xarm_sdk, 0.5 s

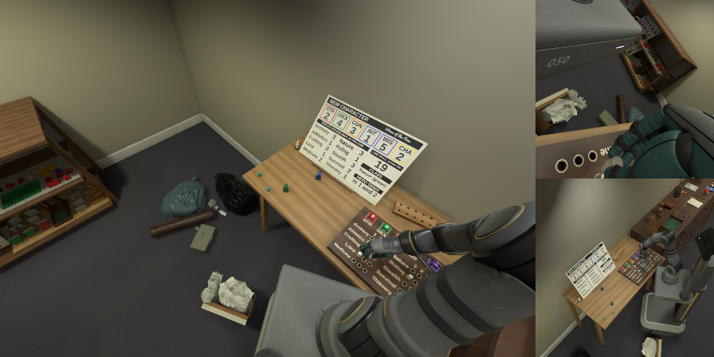R 291 -66 836, 1 2 -100, -7 100 2, 6, tips 12 30 105, 20 49 106, 6 49 106. Base. Camera 10 182 1483, 58 19 -80, 31 -95 0
arm.set_servo_cartesian([291.1, -65.6, 836.5, 178.9, 0.4, -176.2])
arm.set_gripper_position(67)
arm.move_thumb(12.4, 30.1, 104.6)
arm.move_index(19.9, 48.9, 105.8)
arm.move_middle(5.5, 49.2, 105.6)
base.move(0.0, 0.0, 0.0)

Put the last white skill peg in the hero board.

arm.set_servo_cartesian([273.0, -56.1, 803.9, 178.6, -0.2, -169.9])
arm.set_gripper_position(0)
arm.move_thumb(13.3, 36.2, 102.8)
arm.move_index(19.9, 45.1, 104.8)
arm.move_middle(5.4, 46.9, 103.8)
